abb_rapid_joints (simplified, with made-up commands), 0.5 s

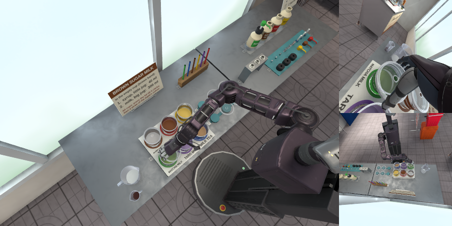R joints 75 7 -93 91 62 -51 22, 444 180 184, -1 -1 -100, 37 93 -1, 81, tips 8 -14 101, 21 92 101, 2 93 101, -13 88 101, -24 96 80. Torso joints 742. Base. Camera 362 353 1186, 20 -32 -93, -82 -57 2
MoveAbsJ [74.7,6.7,-92.6,90.6,62.4,-51.1,21.6], v10, fine, tool0;
g_MoveTo 80.6;
Set_thumb [7.6,-13.8,101.2];
Set_index [20.6,92.2,101.4];
Set_middle [2.5,92.7,101.1];
Set_ring [-13.2,88.0,100.8];
Set_little [-24.2,95.8,79.9];
Set_torso [741.8];
Set_base [0.0,0.0,0.0];

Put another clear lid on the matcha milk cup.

MoveAbsJ [73.7,2.1,-92.1,85.8,58.9,-51.9,25.9], v50, fine, tool0;
g_MoveTo 78.8;
Set_thumb [7.7,-3.7,104.3];
Set_index [21.1,88.7,102.8];
Set_middle [2.1,88.9,101.9];
Set_ring [-13.2,84.5,101.1];
Set_little [-23.8,95.7,80.1];
Set_base [0.0,-0.1,0.0];
